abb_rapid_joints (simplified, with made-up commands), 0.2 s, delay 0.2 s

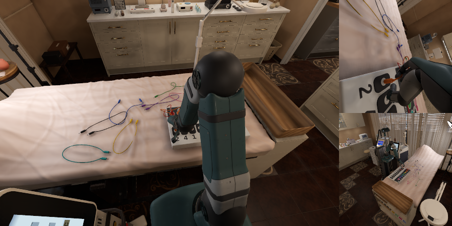R joints -1 27 137 -26 -32, 507 6 86, 16 -32 -93, 89 45 0, 10, tips 18 29 106, 18 64 108, 7 44 74. Torso joints 620. Base. Head -12 49. Camera 16 157 798, 64 -14 -75, -21 -98 0
MoveAbsJ [-1.5,27.1,137.4,-26.3,-32.4], v10, fine, tool0;
g_MoveTo 9.6;
Set_thumb [17.5,29.5,106.5];
Set_index [17.5,64.4,107.9];
Set_middle [6.5,43.8,73.8];
Set_torso [620.0];
Set_base [0.0,0.0,0.0];
Set_head [-12.3,48.9];

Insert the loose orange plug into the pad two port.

MoveAbsJ [-0.5,26.5,135.6,-20.3,-17.2], v150, fine, tool0;
g_MoveTo 9.5;
Set_thumb [17.3,29.6,105.9];
Set_index [17.2,64.9,108.0];
Set_middle [6.5,43.9,74.1];
Set_base [-0.1,0.0,0.0];
